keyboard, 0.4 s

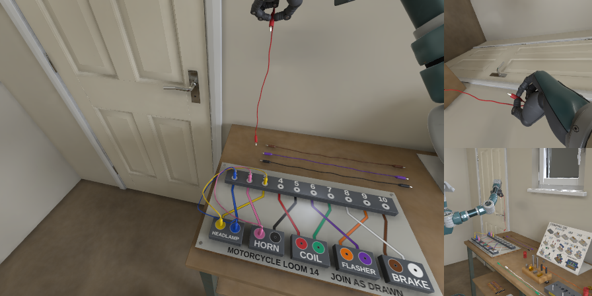R 114 94 531, 9 74 67, -99 -2 15, 0, tips 18 35 106, 19 55 108, 6 45 63, -10 43 56, -22 42 51. Base. Camera 1389, 0 69 72, 100 0 0

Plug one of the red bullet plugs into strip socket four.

> a1 r10 w3
